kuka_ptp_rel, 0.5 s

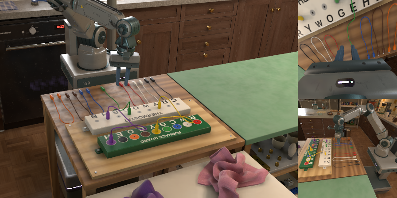R joints -130 -46 -102 96 -51 80 51, 564 -31 106, 0 -10 -100, -25 -96 9, 22. Torso joints 413. Base. Camera 1795 -504 770, -79 38 -49, 41 91 5

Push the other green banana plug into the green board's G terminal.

PTP_REL {A1 1.17, A2 -6.09, A3 -0.17, A4 1.09, A5 9.30, A6 14.48, A7 -12.91}
